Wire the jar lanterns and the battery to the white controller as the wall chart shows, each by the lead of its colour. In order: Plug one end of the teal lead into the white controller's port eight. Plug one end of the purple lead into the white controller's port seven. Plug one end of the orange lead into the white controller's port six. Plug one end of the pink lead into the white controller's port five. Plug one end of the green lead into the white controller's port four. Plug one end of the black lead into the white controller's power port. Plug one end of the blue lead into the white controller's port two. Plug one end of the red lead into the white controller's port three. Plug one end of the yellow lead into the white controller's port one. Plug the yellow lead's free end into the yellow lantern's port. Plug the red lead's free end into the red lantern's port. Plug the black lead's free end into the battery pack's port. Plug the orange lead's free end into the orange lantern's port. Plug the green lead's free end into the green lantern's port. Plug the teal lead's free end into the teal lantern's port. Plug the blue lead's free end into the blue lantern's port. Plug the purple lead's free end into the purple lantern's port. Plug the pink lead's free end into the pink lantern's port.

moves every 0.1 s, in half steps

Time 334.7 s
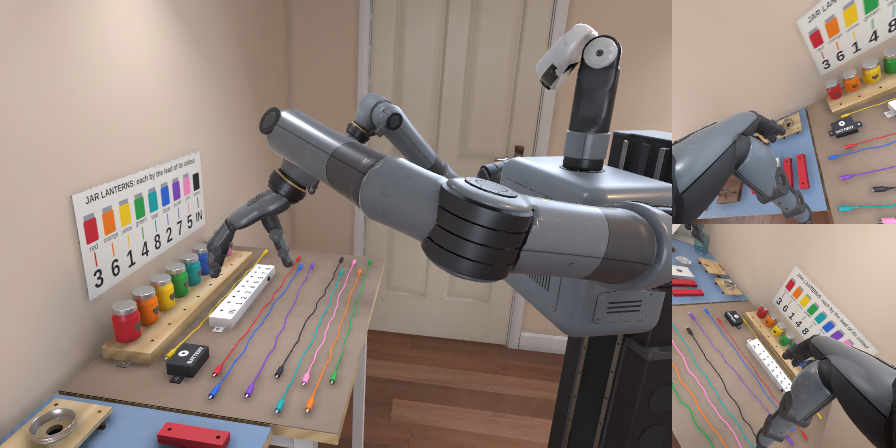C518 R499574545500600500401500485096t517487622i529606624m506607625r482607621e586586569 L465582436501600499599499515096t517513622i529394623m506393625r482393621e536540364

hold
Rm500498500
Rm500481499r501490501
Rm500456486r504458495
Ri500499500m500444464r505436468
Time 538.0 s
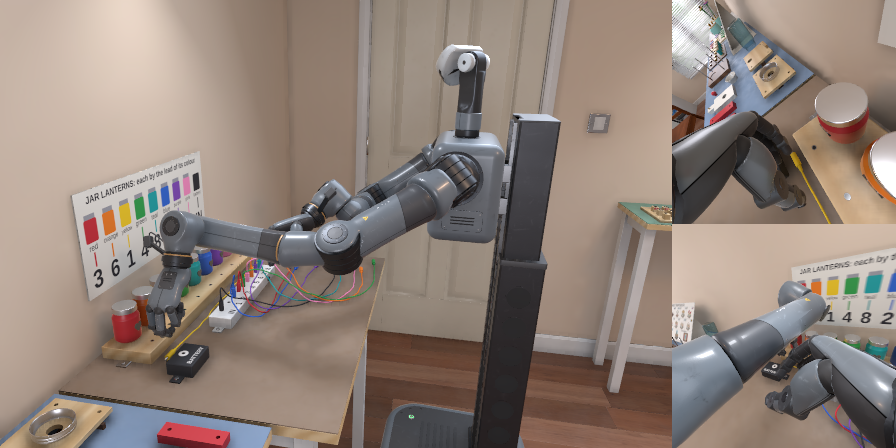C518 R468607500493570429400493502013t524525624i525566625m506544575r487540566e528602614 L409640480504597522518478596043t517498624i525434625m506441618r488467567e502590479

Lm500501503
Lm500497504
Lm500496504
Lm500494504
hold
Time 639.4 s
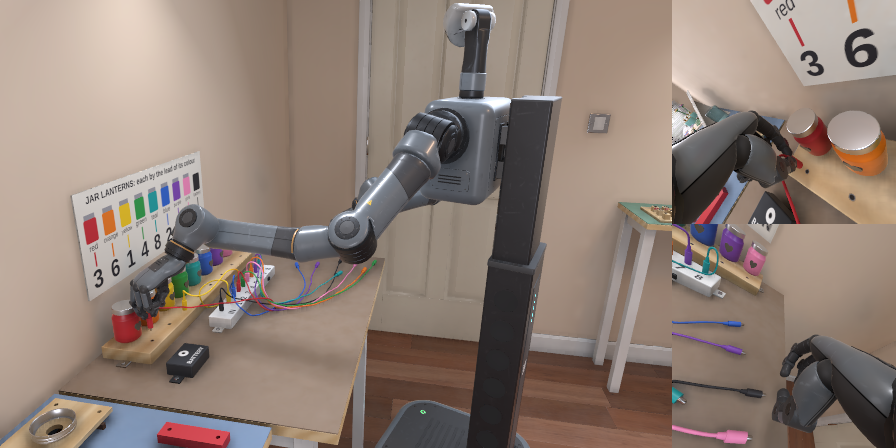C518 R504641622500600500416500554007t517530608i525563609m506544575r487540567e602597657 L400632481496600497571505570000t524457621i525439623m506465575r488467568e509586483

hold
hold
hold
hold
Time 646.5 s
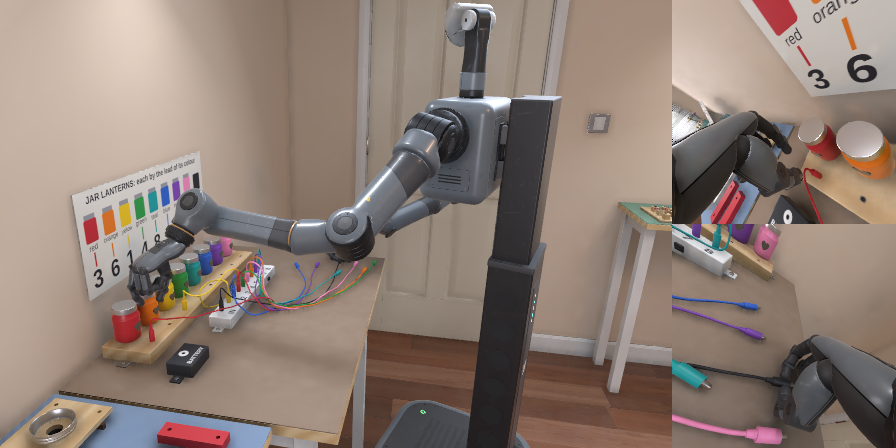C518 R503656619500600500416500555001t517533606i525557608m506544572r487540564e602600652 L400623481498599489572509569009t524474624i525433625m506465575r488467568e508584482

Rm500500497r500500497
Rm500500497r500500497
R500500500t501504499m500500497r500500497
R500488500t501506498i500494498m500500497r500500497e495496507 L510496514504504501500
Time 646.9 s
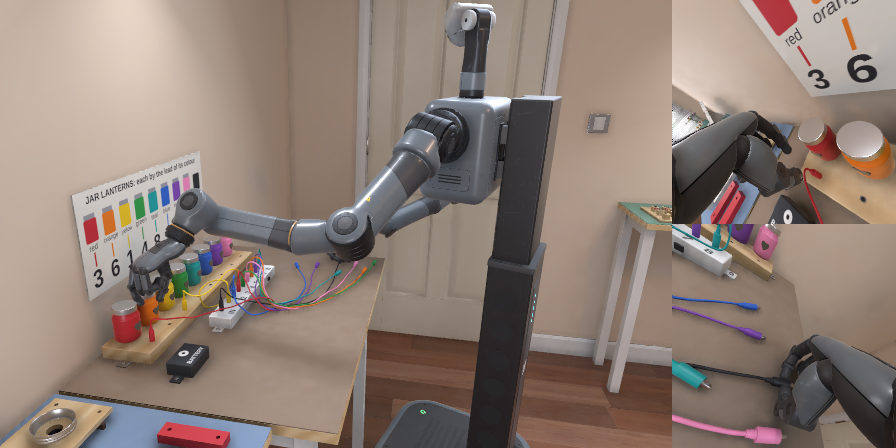C518 R503656619500600500416500555000t518534607i525557608m506544569r487540561e602600652 L400623481498599489572509569009t524474624i525433625m506465575r488467568e508584482

R500470498t501507497i500494497m500500497 L524492534508512501500
R495444495i500493497m500500497r500501497 L539488554514520502500
R489424490t501508498m500500497 L551486568518526501500
R484424488492504503500m500501498 L558486577520528501500e550518477
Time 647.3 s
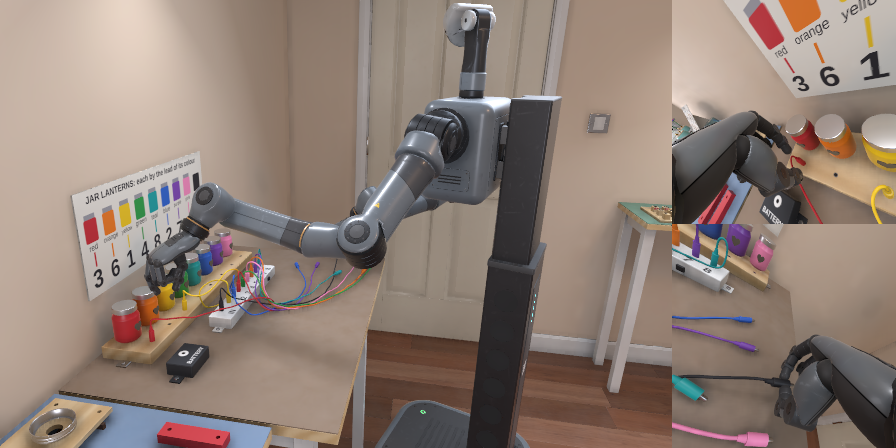C518 R502645618500600499416500555000t517535607i525556608m506544565r487541558e600599654 L408621492496600499581504559009t524474624i525433625m506465575r488467568e515588478

R480440487481510507500m500501498r500501499 L559486581522530501500
R474452486472516512500 L559488585524532501500
R470460482468516514500e498508488 L559488585524532501500
R469468479468516514500e496508485 L561488585522532501500
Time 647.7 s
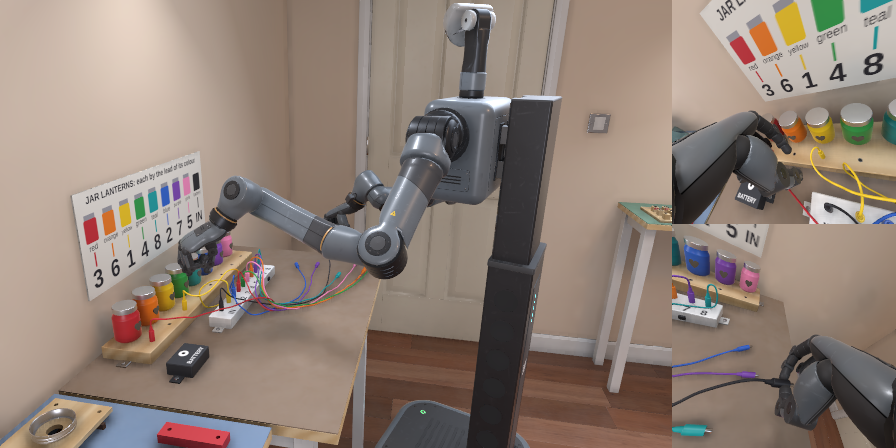C518 R497634614492598481422505562000t516535607i525556609m506545563r487542557e599600651 L420618510496599517592497540009t524474624i525433625m506465575r488467568e525592475

R467472477470516514500 L561488583522530501500
R463480473468516514500 L559490585524530501500
R462486472468516514500 L559492585524532501500e535512497
R460492472470516514500 L559494585524532501500e531508496
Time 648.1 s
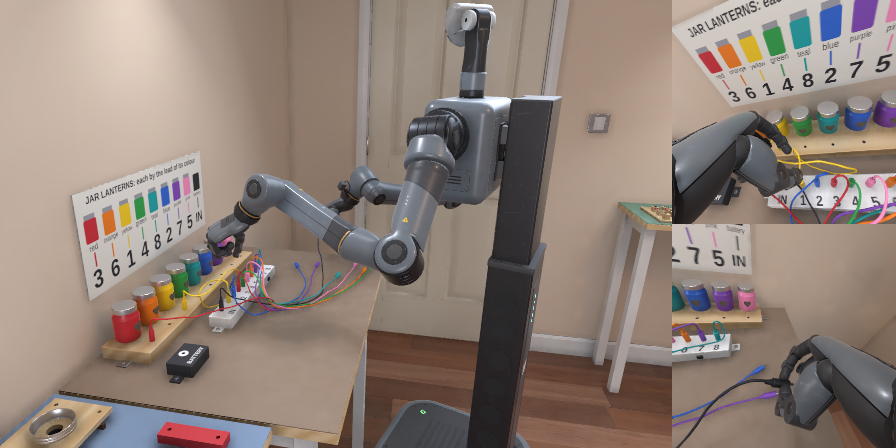C518 R488629607479589460429514569000t516535607i525556609m506545563r487542557e598603646 L433616529500594533598494517009t524474624i525433625m506465575r488467568e534595475

R460496470470516514500 L559494585522532501500
R462498472470514514500 L559494585522532501500
R465502475472514512500 L559496585524532501500
R475504480479512509500 L557496585524532501500
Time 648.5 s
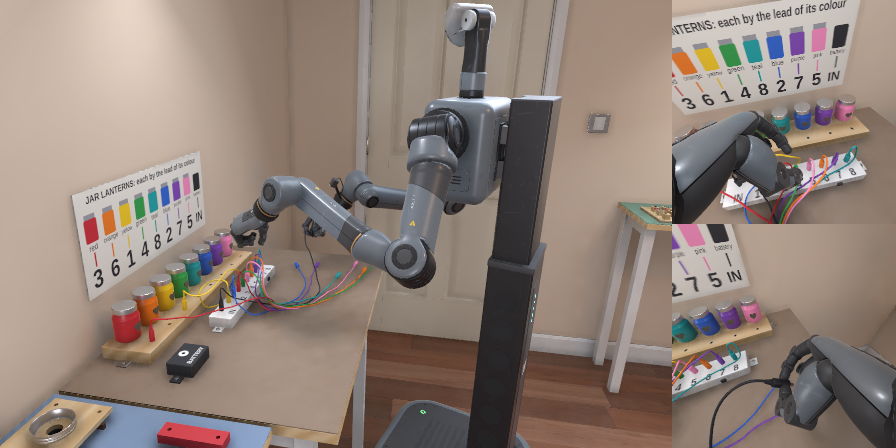C518 R480629601466576445435523572000t516535607i525556609m506545563r487542557e596606638 L446614548508588547600495493009t524474624i525433625m506465575r488467568e539597476

R484502486485508506500 L558498587524530501500
R491500493493504505500 L558500587524530501500
L557502585522532503500
L555504583522530503500
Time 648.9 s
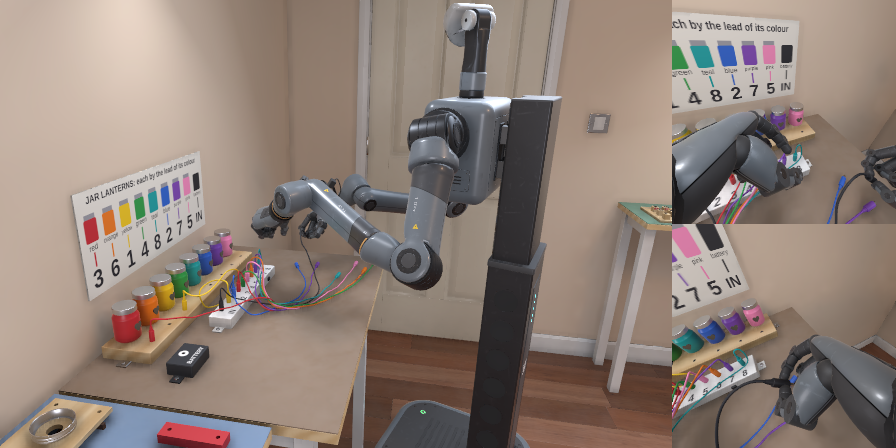C518 R477629599461571441437526573000t516535607i525556609m506545563r487542557e597607635 L459614567518579558595500470009t524474624i525433625m506465575r488467568e542600478

L553506580522528501500
L546508571518524501500
L538510560514518502500
L535518553508512501500
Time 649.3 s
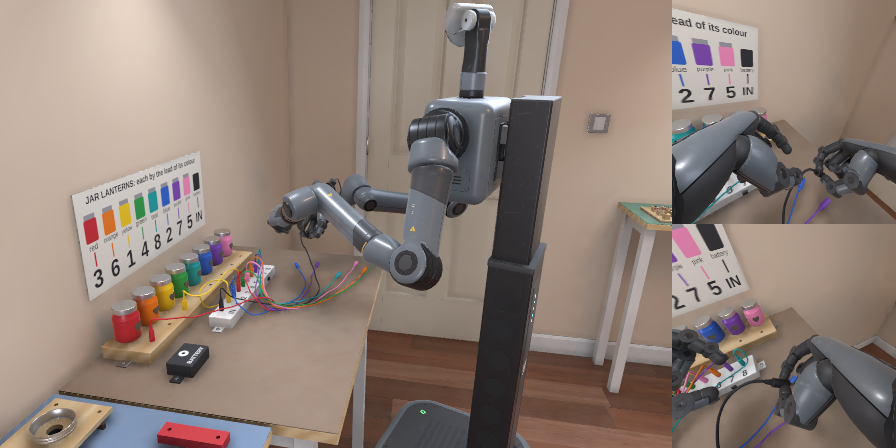C518 R477629599461571441437526573000t516535607i525556609m506545563r487542557e597607635 L469615583528571564588507454009t524474624i525433625m506465575r488467568e543602482

L535526551
L525530538
L511530520
L503524507
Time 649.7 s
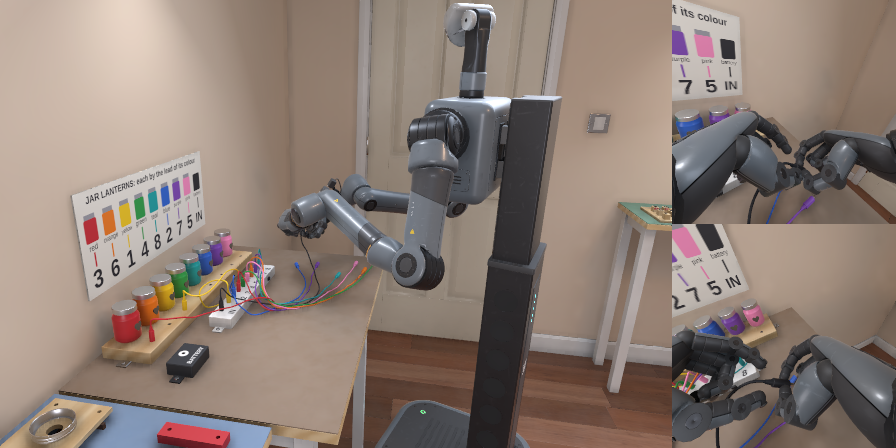C518 R477629599461571441437526573000t516535607i525556609m506545563r487542557e597607635 L475621591530571564587507452009t524474624i525433625m506465575r488467568e545604486

R500500500 L500514500
hold
hold
Rt503507497i499493496r500501500
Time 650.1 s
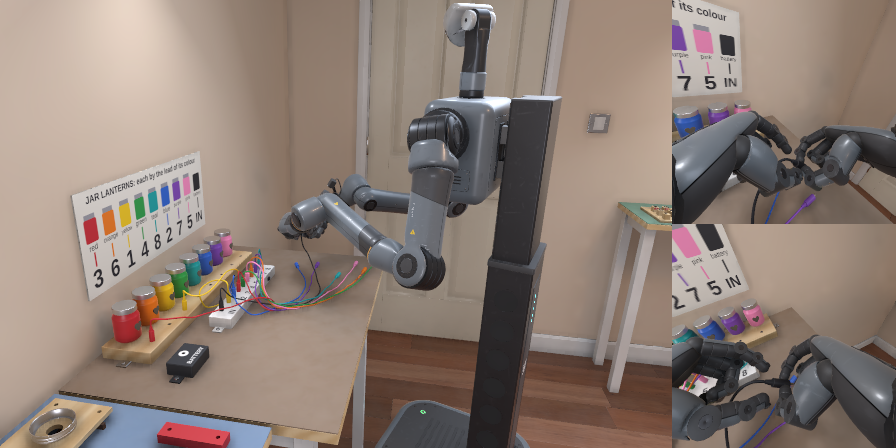C518 R477629599461571441437526573000t516535607i525556609m506545563r487542557e597607635 L475623591530571564587507452009t524474624i525433625m506465575r488467568e545604486

hold
hold
hold
L505504505502498500500
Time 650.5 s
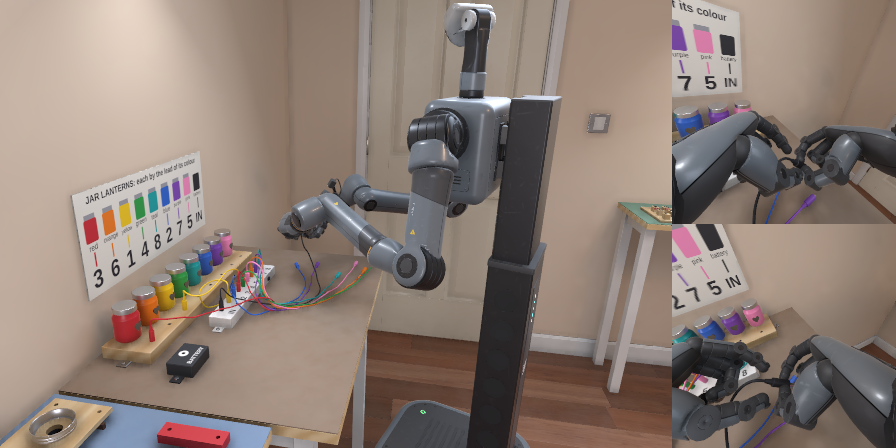C518 R477629599461571441437526573000t517535608i525556609m506545563r486543557e597607635 L474623591529570565587507452009t524474624i525433625m506465575r488467568e545604486

L509506507
L509506507504498503500
L507504507
L505504505502498500500
